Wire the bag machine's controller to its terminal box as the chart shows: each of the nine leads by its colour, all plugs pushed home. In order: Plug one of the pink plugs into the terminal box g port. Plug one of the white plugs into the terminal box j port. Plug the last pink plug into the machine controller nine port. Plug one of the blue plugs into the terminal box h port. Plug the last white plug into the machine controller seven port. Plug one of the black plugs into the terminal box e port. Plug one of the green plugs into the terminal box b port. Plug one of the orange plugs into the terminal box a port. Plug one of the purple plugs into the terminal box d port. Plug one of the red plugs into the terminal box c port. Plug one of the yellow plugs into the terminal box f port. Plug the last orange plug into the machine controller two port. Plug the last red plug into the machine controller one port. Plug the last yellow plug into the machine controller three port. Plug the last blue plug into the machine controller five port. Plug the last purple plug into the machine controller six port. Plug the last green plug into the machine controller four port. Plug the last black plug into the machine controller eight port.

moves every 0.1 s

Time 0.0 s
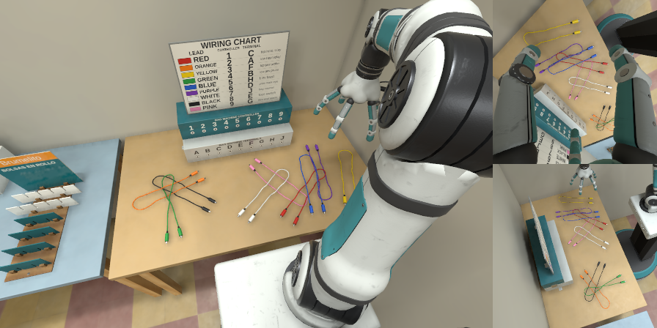C553 R575619380500600500402500478158t500410647i585472647m553573647r447573647l415472647e543532286 E487553

R500499499t500501500i498501500m499499500r501499500l502501500
Rt500503500i495502501m497496501r503496501l505502501
Rt500514505i485505505m491487505r509487505l515505505
Rt500515504i485505504m491487504r509487504l515505504
Rt500514504i485505504m491487504r509487504l515505504
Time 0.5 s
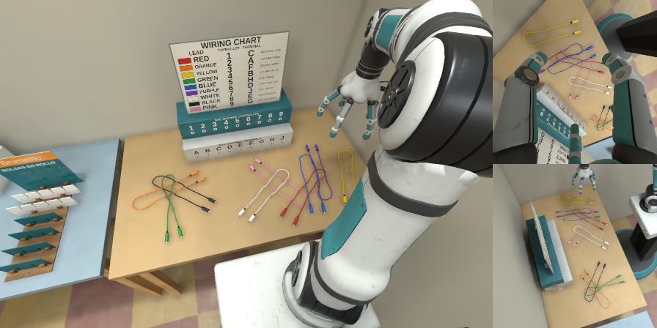C553 R575619380500600500402500478137t500423651i572477651m545561651r455561651l428477651e543532286 E487553

Rt500507501i484505503m490487503r506492502l516505503
Rt500506501i484505502m490487502r505494501l516505502
Rt500505500i484505501m490487501r504495500l516505501
Rt500506499m493490500l516505500
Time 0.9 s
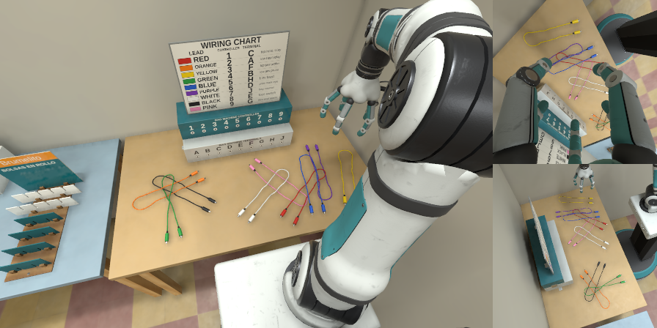C553 R575619380500600500402500478113t500431652i554482653m534547653r461554652l446482653e543532286 E487553

Rt500506499i492503499m495493499r502497499l515505499
Rt500508499i494502499m496494499r502497499l515505499
Rt500510498i495502498m497495498r502497499l515505497
Rt500510498i495502499m497495499r503496499l515505497
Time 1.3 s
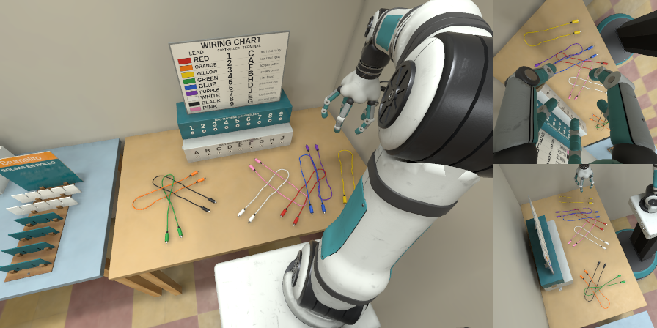C553 R575619380500600500402500478097t500442650i547485651m529540651r464550651l463488651e543532286 E487553

Rt500510497i495501498m497496498r503496499l515505496
Rt500508497i495501498m497496498r503496499l514505495
Rt500505498i496501498r503496499l514505495
R501499498i496501498m497496498r503496498l514504494
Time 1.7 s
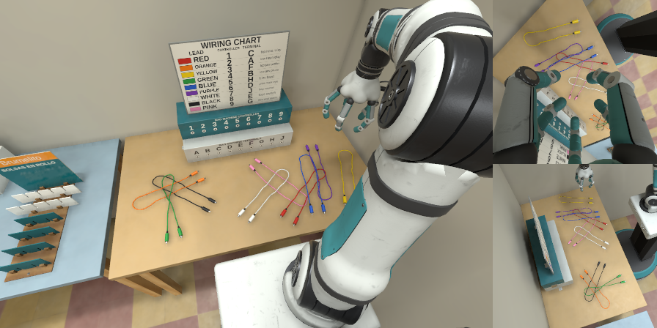C553 R575619380500600500402500478083t500451647i541486649m526535649r467545649l480494646e543532286 E487553

Ri496502498m497496498r503496498l513504493
Ri496501498m497497498r502496498l513504493
Rr502497498l512504492
Rl512504491
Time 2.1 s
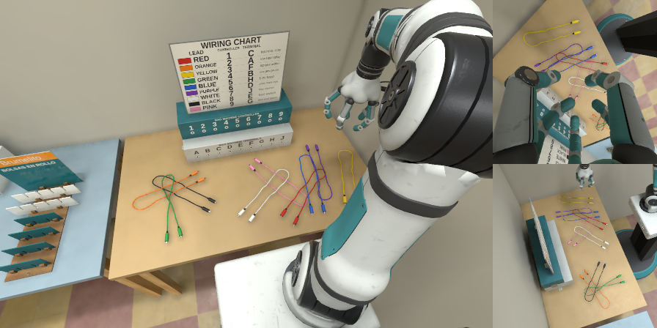C553 R576618379500600500402500478077t500451647i537488647m523532647r470541647l493498639e543532286 E487553

Rl511504491 B500501500
Rl511504490 B502509501
Rl510503490 B505520502
Rl510503489 B506524503
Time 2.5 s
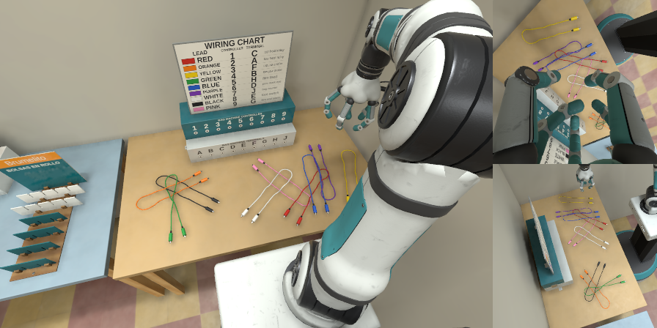C553 R575619379500600500402500478076t500451647i537488647m523532647r471540646l507502626e544532286 E487553

Rl509503489 B504518502
Rl508503488
Rl508502488
Rl507502488
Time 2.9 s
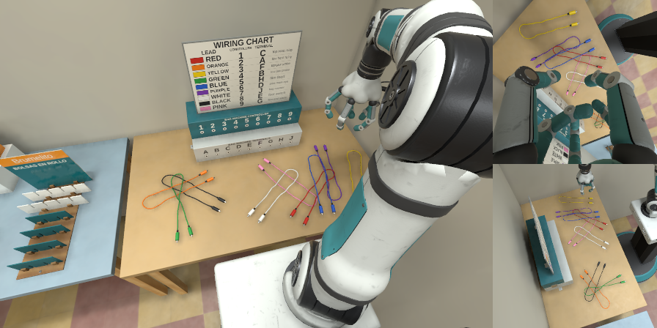C553 R576619379500600500402500478076t500451647i537488647m523532647r471540646l517505612e543532286 E487553

Rl505502489
Rl503501491
Rl501501493
Rl500500494
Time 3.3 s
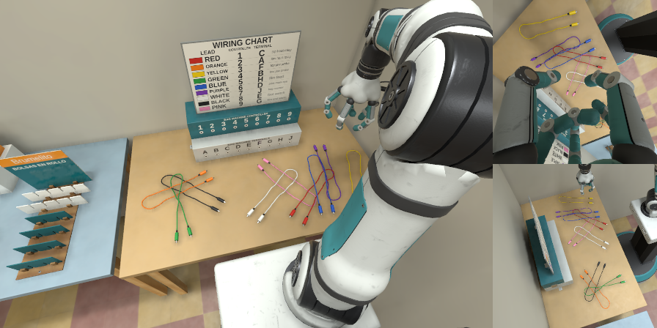C553 R576618379500600500402500478076t500451647i537488647m523532647r471540646l521507602e544532286 E487553

Rl500500494
Rl500500495
Rl500500495
Rt500512502l499500495
Rt500510504
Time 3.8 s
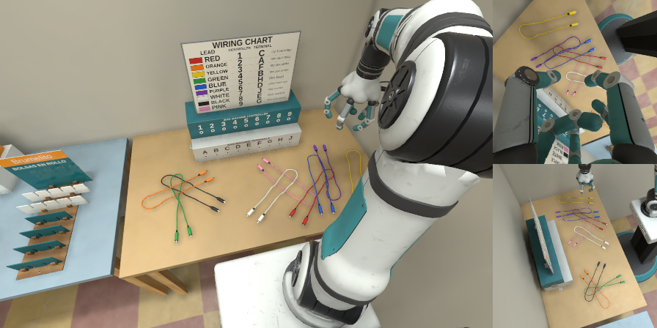C553 R576618379500600500402500478074t500453647i537488647m523532647r471540646l520507595e543532286 E487553

Rt500514501
Rt500524492
Rt500527488
Rt500524489
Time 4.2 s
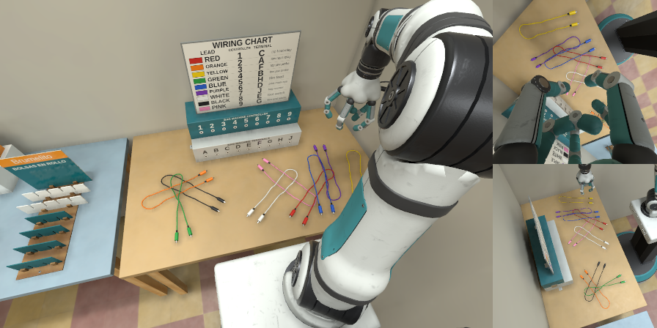C553 R576618379500600500402500478057t500479643i537488647m523532647r471540646l520507593e543532286 E487553

Rt500519490
Rt500516491
Rt500516491
Rt500514490
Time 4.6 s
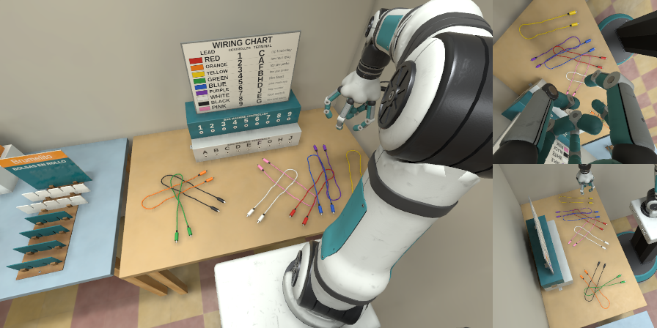C553 R576618379500600500402500478044t500501631i537488647m523532647r471540646l520507593e543532286 E487553

Rt500514490
Rt500513489
Rt500513489l500499501
Rt500513487 E508495
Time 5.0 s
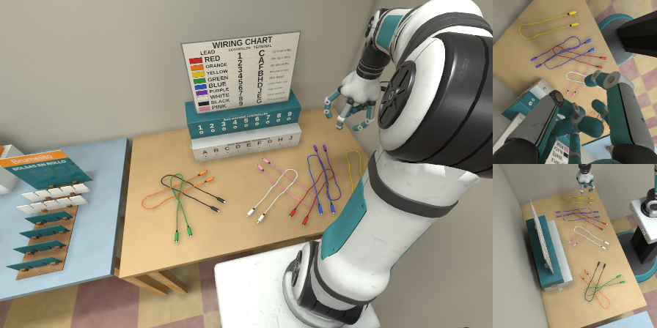C553 R576618379500600500402500478052t500513623i537488647m523532647r471540646l520509590e543532286 E487553

Rt500512486 E527483
Rt500512484l500497504 E547471
Rt500511482 E553468
Rt500509482 E539476
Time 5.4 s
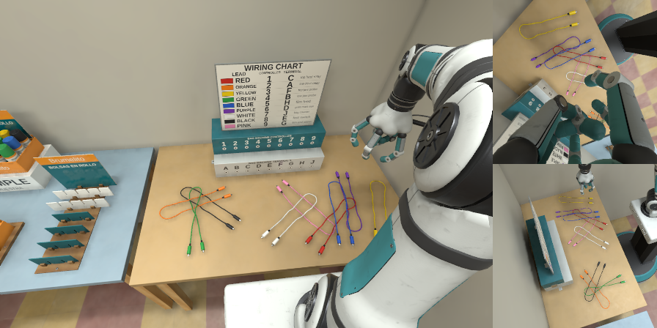C548 R598620365500600500400500493056t500520617i537488647m523532647r471540646l520510588e551534277 E496548

hold
hold
hold
hold
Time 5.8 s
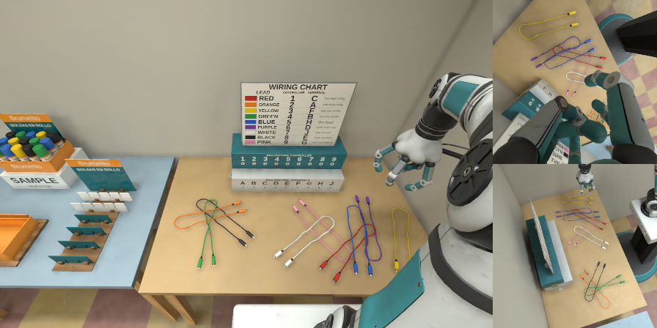C545 R607621357500600500400500501057t500522613i537488647m523532647r471540646l520510586e555535273 E500545

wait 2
Rr506492500
Rr504495502
Rr504495502
Rr509488496
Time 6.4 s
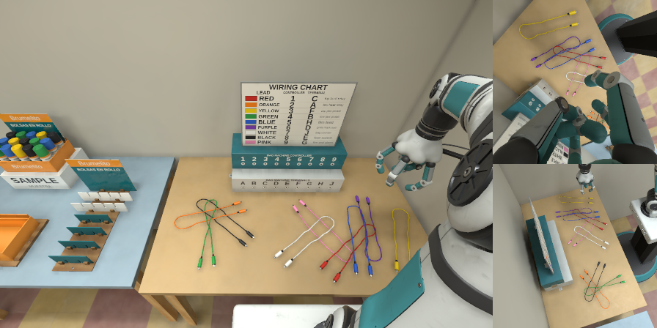C545 R607621357500600500400500501053t500522612i537488647m523532647r475535648l521510586e555535273 E500545

Rr509488496
Rr509488496
Rr508489494
Rr508489494
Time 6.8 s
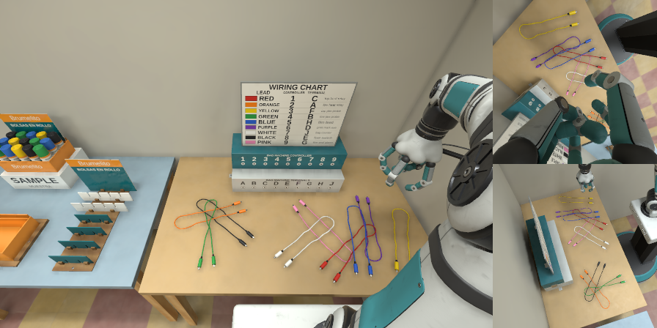C545 R607621357500600500400500501041t500522612i537488647m523532647r486520642l521510585e555535273 E500545

Rr508489494
Rr507490493
Rr507490492
Rr507490492
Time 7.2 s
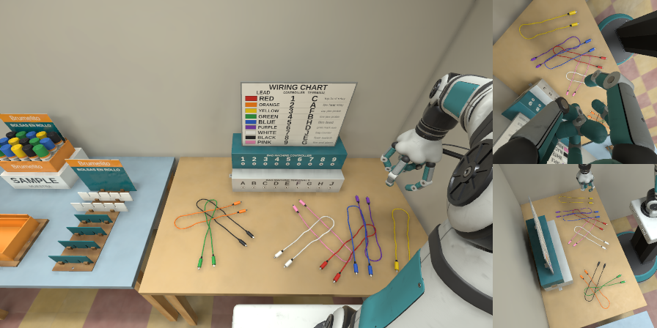C545 R607621357500600500400500501031t500522611i537488647m523532647r494508634l521510586e555535273 E500545

Rr507491491
R500502499r506491491e500503500
R500508499r506492491e500509500
R500514499r506492490e500515500
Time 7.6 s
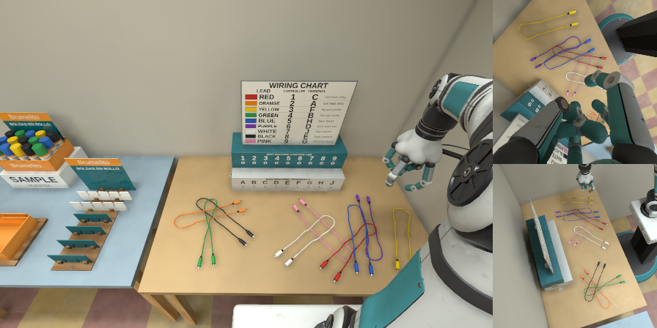C545 R607622357500600500400500501026t500522612i537488647m523532647r499501628l521510585e555534273 E500545

R500519499r506492490e500519500
R500523499r506492490e500521501
R500525499r506492490e501521501
R500523499e500520501
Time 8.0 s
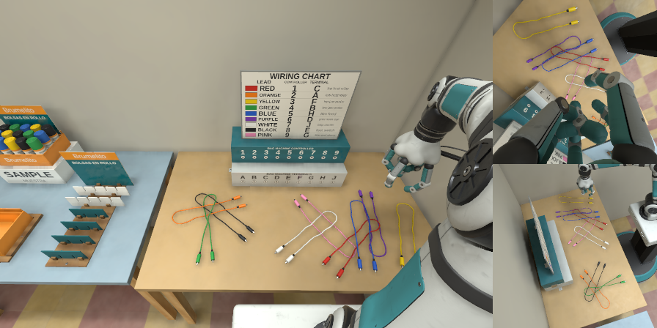C545 R607623357500600500400500501025t500523610i537488647m523532647r500500628l521510585e555534273 E500545

R500519499e500520500
R500518499e500520500
R500519499e500520500
R500520499e500520500
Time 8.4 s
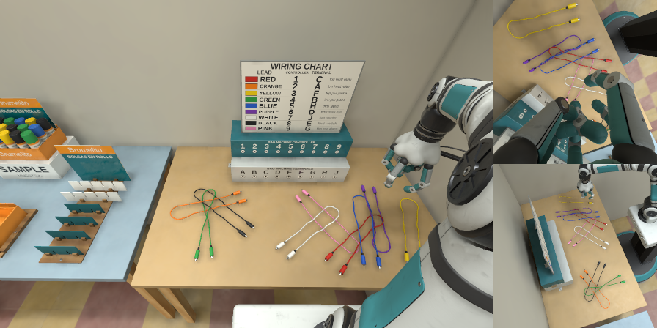C545 R607623357500600500400500501025t500523611i537488647m523532647r500500627l521510585e555534273 E500545

R501519499e500520500
R501518499e500520500
R500518499e500520500
R500520499e500520500
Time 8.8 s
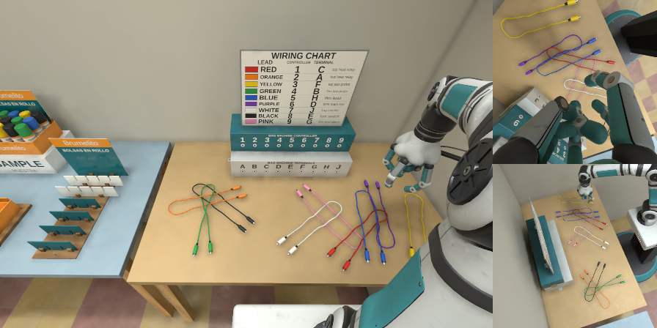C545 R607623357500600500400500501025t500522611i537488647m523532647r500500627l521510585e555534273 E500545

R500520499e500520500
R500520499e500520500
R500519499e500520500
R500517499e500520499
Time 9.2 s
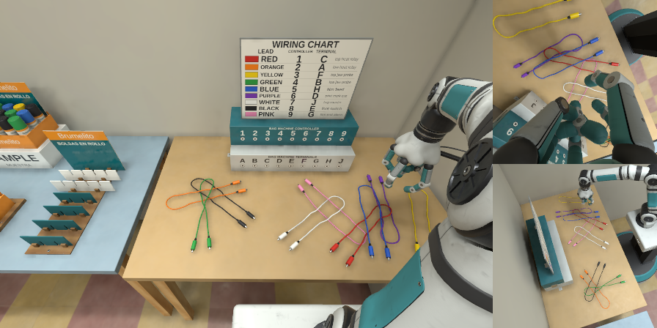C545 R607623357500600500400500501025t500523611i537488647m523532647r500500627l521510585e555534273 E500545

R500513499e499520498
R500507499e499514499
hold
hold
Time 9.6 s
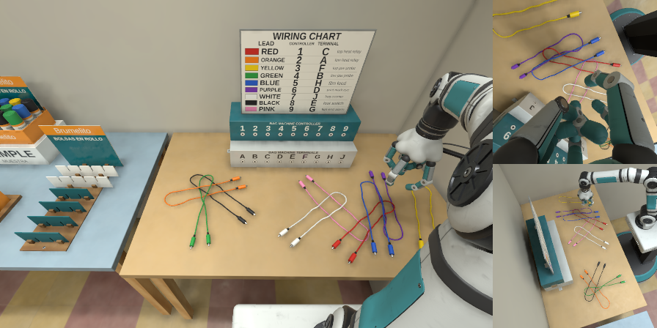C545 R607621357500600500400500501025t500522612i537488647m523532647r501499627l521510585e555535273 E500545

Rr505492489
hold
Rr506492490
Ri494502501m497495501
hold
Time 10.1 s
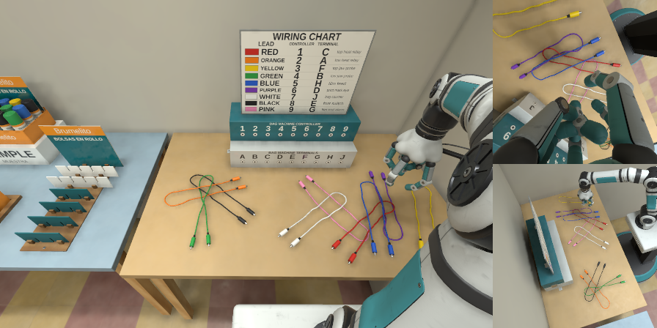C545 R607621357500600500400500501025t500523611i535488648m522530648r501499627l521510585e555535273 E500545

Ri494502501m496495501
Ri493503501m496494501
Ri492503500m495493500
Ri491503499m495492499r505492489
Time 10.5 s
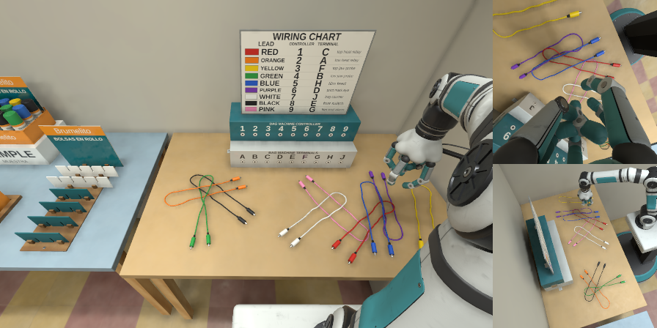C545 R607621357500600500400500501019t500522612i527491649m517523649r501499627l521510585e555535273 E500545

Ri491503498m494492498
hold
hold
hold
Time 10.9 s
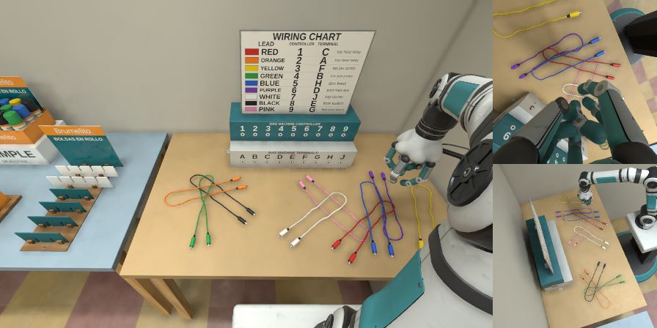C545 R607621357500600500400500501014t500523610i520493647m512517647r501499627l521510585e555535273 E500545

R496500501500507500500
R491500504499514501500
R485500507498522501500
R481501509498528502500
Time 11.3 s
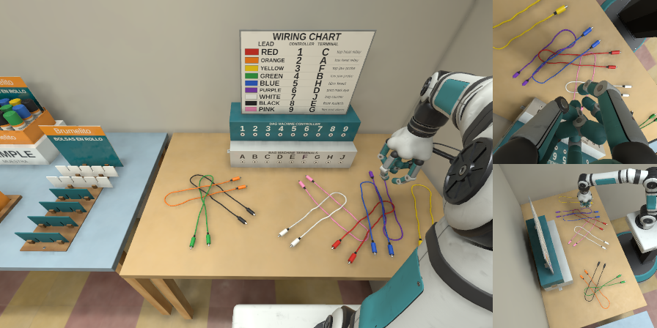C545 R603621359499600498402499521014t500523611i520494647m512517647r501499627l521510585e555535274 E500545

R478501510498532502500
R476502510498534502500
R475503509498535503500
R475504507498535504500
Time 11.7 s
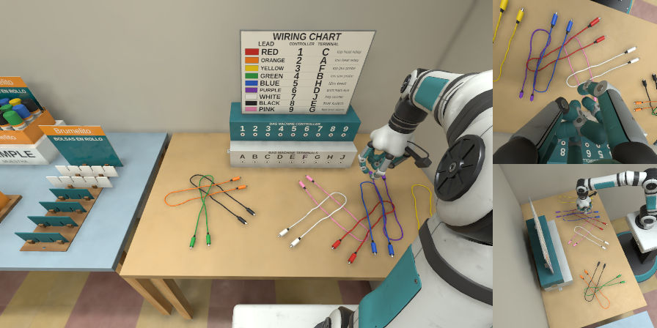C545 R591623364494600497429498571014t500523610i520494647m512517647r501499627l521510585e554535276 E500545

R475505506499534504500
R474506505499534504500
R473507505500535504500
R472509505501535504500
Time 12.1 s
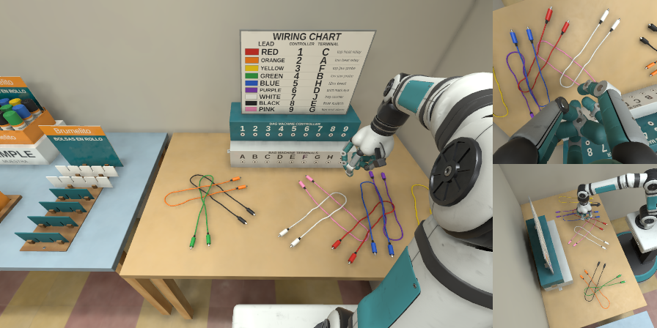C545 R579626367487599501475496597014t500523611i520494647m512517647r501499627l521510584e552535276 E500545

R472510505501534504500
R472511507501534504500
R471513510501533504500
R470515512502532503500r506492489
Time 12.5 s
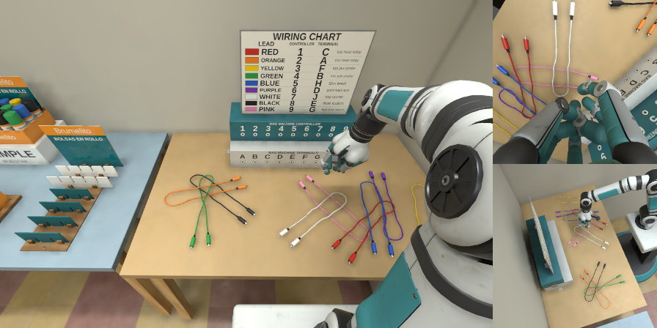C545 R566632371485598509525495597014t500523610i520494647m512517647r501499627l521510584e550535274 E500545

R470517515503532503500r506492490
R470517517503532503500
R470519519503531502500
R470520521503530502500
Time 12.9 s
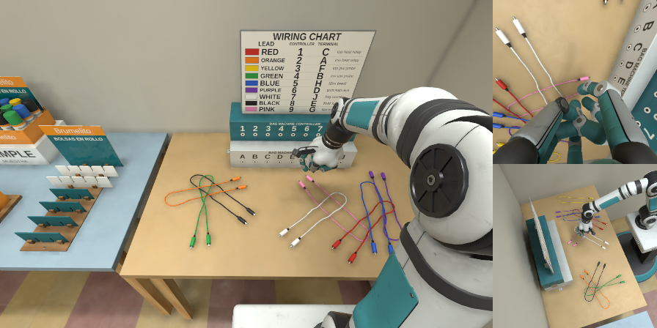C545 R553640380489598519567493574014t500523611i520494647m512517647r501499627l521510584e548535276 E500545

R471520523503529502500
R472519523503528501500
R475516520503525501500
R480513516503521501500
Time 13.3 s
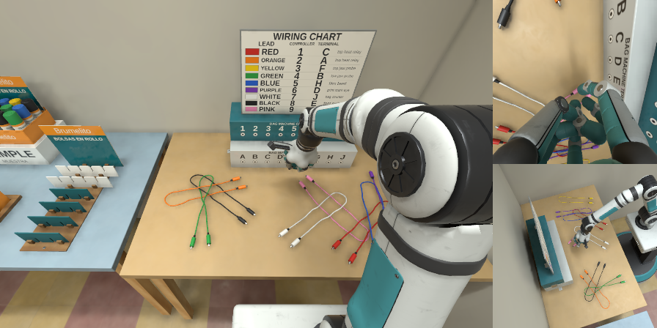C545 R542648390497597525591492541014t500522611i520494647m512517647r501498627l521510584e546537284 E500545

R486510511503515501500r506492489
R490507507502510501500r506492490
R495502504501505500500
hold
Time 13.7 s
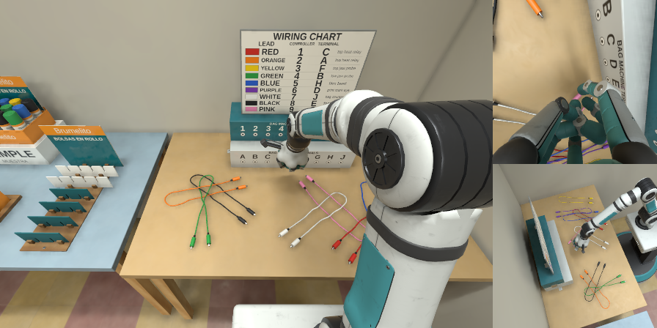C545 R538651393500596527595491529014t500523610i520494647m512517647r501498628l521510585e544538288 E500545

hold
hold
Rr506492489
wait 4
R502499499
hold
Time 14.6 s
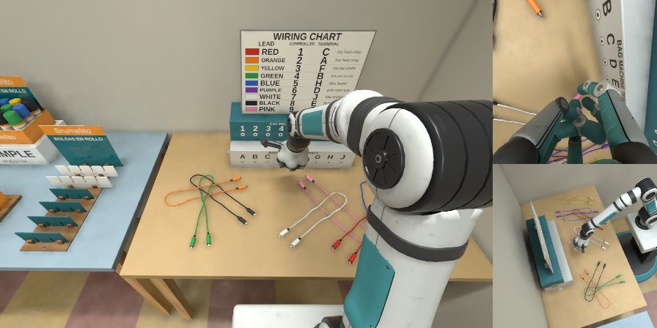C545 R538651393500596528595491529015t500523610i520494647m512517647r502498627l521510584e544538288 E500545

R502499499
hold
hold
Ri494502500m504505499
hold
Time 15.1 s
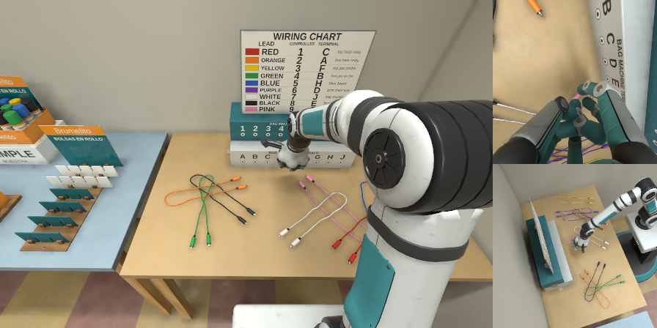C545 R538651393500596528595491529016t500523611i518494647m513518646r502498627l521510584e544538288 E500545

Ri494502500m504505499
Ri495502499m505506500
Rm505507500
Ri498501500m506508501
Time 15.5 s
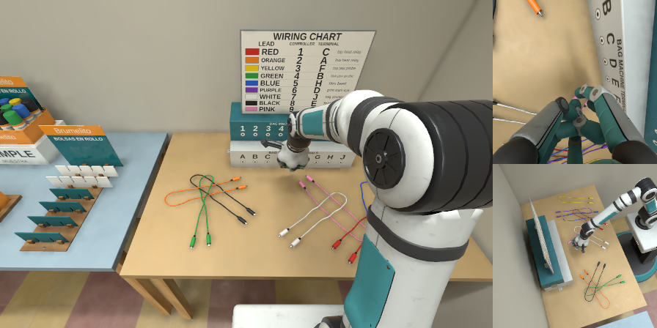C545 R538651393500596528595491529022t500523610i512496646m518525646r502498627l521510584e544538288 E500545

Ri499500500m505507501
hold
hold
hold
hold
